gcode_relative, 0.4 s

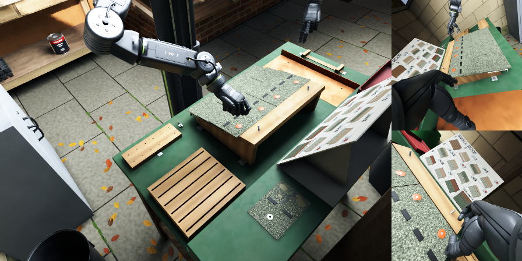R 495 -202 986, 20 0 -98, 94 29 19, 21, tips 13 16 90, 14 63 91, 5 36 62, -8 34 56, -18 33 49. L 388 303 1020, 0 0 -100, -51 86 0, 81, tips 13 10 103, 20 -87 105, 5 -87 105, -9 -34 55, -18 -33 50. Base. Camera 899 -661 1625, -53 37 -76, 64 76 -8

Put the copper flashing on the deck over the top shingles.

T1 G91 G1 X0.0 Y0.0 Z0.0 A0.0 B0.0 C0.0 S25.5
T1 M100 (thumb) 1.0 -3.9 8.0
T1 M100 (index) -0.9 7.1 9.0
